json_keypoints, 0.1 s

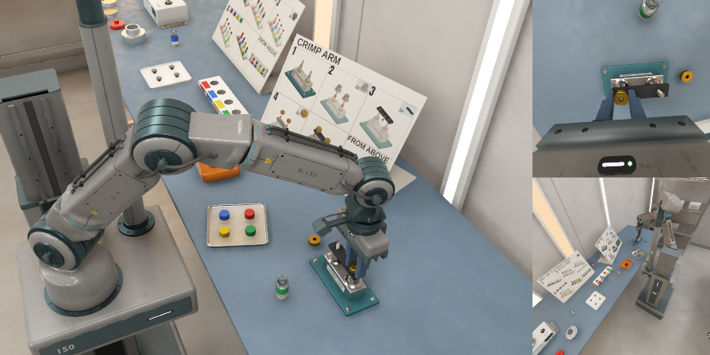R 336 504 89, -1 0 -100, -100 -1 1, 24. Base. Camera 903 47 929, -69 32 -65, 41 91 0
{"arm": {"points": [336.5, 503.8, 208.6, 357.8, 504.2, 88.5, 313.8, 503.6, 88.7]}, "base": [0.0, 0.0, 0.000]}

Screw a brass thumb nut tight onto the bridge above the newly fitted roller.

{"arm": {"points": [335.8, 504.2, 206.6, 343.3, 498.9, 86.5, 326.0, 508.8, 86.6]}}
